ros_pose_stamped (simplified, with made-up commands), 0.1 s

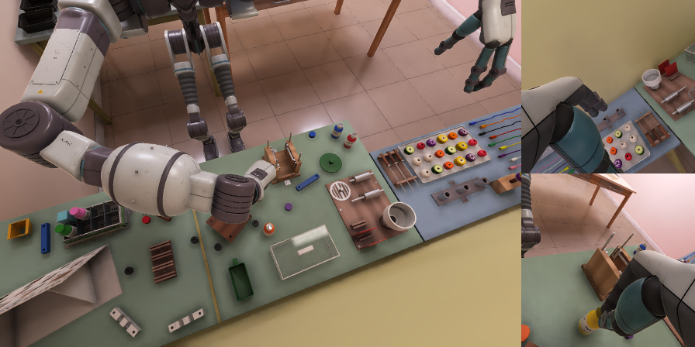R 702 82 95, 0 1 -100, -63 78 1, 0, tips 21 45 154, 25 65 155, 9 54 92. L 596 659 326, 0 0 -100, -100 0 0, 119, tips 22 14 152, 30 -130 154, 6 -130 154. Base. Camera 957 14 767, -41 12 -91, 27 96 0
right_pose: {position: {x: 0.7022, y: 0.0822, z: 0.0950}, orientation: {x: -0.332, y: 0.943, z: 0.005, w: 0.002}}
right_gripper: {position: 0.0000}
right_thumb: {thumb_x: 0.0212, thumb_y: 0.0454, thumb_z: 0.1544}
right_index: {index_x: 0.0250, index_y: 0.0649, index_z: 0.1552}
right_middle: {middle_x: 0.0086, middle_y: 0.0544, middle_z: 0.0924}
left_pose: {position: {x: 0.5963, y: 0.6593, z: 0.3258}, orientation: {x: -0.707, y: 0.707, z: -0.001, w: 0.001}}
left_gripper: {position: 0.1190}
left_thumb: {thumb_x: 0.0216, thumb_y: 0.0136, thumb_z: 0.1519}
left_index: {index_x: 0.0299, index_y: -0.1296, index_z: 0.1536}
left_middle: {middle_x: 0.0058, middle_y: -0.1301, middle_z: 0.1545}
base: {forward: 0.0000, left: 0.0000, turn_left: 0.000}

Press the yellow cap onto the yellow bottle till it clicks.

right_pose: {position: {x: 0.7032, y: 0.0807, z: 0.0780}, orientation: {x: -0.333, y: 0.943, z: 0.001, w: 0.000}}
right_gripper: {position: 0.0001}
right_thumb: {thumb_x: 0.0221, thumb_y: 0.0569, thumb_z: 0.1509}
right_index: {index_x: 0.0264, index_y: 0.0569, index_z: 0.1527}
right_middle: {middle_x: 0.0086, middle_y: 0.0544, middle_z: 0.0888}
left_pose: {position: {x: 0.5988, y: 0.6598, z: 0.3246}, orientation: {x: -0.707, y: 0.707, z: 0.000, w: 0.000}}
